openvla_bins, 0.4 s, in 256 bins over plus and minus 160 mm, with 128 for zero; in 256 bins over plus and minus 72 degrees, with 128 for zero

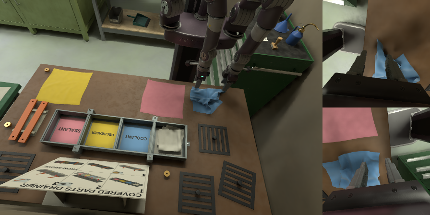R 222 -154 1010, -7 53 85, 10 -84 53, 45. L 395 -139 1016, -8 53 85, -9 84 -53, 49. Base. Camera 812, 8 -53 -85

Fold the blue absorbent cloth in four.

127 145 137 128 127 127 107 135 140 137 128 128 128 147 128 128 128
